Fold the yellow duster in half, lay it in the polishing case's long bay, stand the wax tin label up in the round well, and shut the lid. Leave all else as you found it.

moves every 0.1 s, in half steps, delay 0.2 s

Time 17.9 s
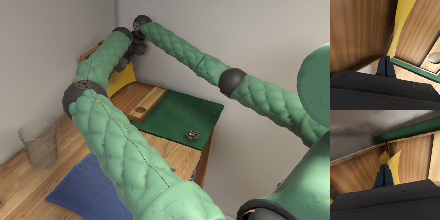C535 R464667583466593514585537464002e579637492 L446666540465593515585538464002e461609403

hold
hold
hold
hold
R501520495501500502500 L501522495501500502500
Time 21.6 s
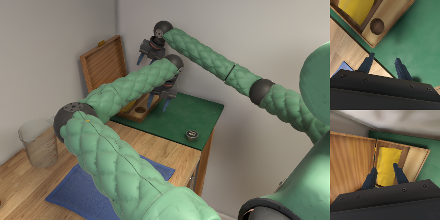C535 R485663571460590519592539508046e611648498 L507684508477597503596522517059e454625397

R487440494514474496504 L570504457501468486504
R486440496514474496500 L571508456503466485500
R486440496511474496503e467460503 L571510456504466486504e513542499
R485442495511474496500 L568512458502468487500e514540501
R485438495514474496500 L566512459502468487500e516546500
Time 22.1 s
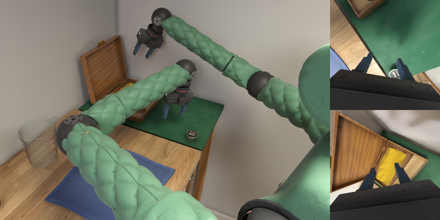C535 R481648571459589520588533534056e607639500 L525686497489599500588509546070e455635395

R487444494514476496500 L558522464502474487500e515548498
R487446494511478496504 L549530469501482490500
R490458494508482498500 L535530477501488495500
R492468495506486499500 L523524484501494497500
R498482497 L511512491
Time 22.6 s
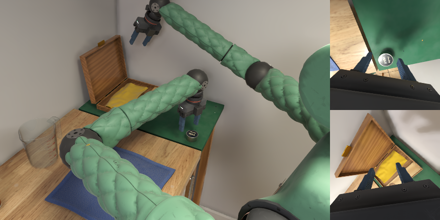C535 R477635571458588520579525556060e604631501 L540692488499600500576501565071e457645394

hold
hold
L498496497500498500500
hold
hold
